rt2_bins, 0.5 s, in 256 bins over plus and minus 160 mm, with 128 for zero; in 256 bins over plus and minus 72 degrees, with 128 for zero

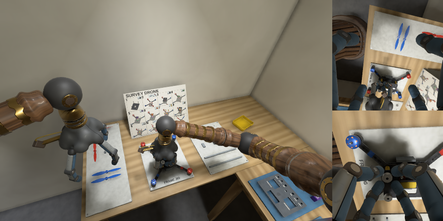R 517 2 88, 0 0 -100, 68 -73 0, 28, tips 0 -24 178, 24 0 178, 0 24 179, -24 0 178. L 495 293 320, 0 0 -100, 54 84 0, 150, tips 0 85 179, 85 0 179, 0 -85 179, -85 0 179. Base. Camera 116 170 852, 68 -28 -68, -33 -94 6

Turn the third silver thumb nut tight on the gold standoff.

0 128 128 128 128 128 229 217 128 128 128 128 128 128 128 128 128 128 128 128 128 128 128 128 128 128 59 128 128 128 128 128 128 128 128 128 128 128 128 128 128 128
